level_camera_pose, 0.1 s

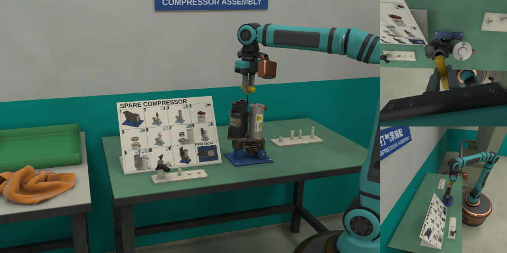R 238 379 1585, 0 100 0, 85 0 52, 17. Camera 1444, 0 32 95, 100 0 0
R559595646500600500585500552017

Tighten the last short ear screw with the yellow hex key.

R559596646500600500592500539000
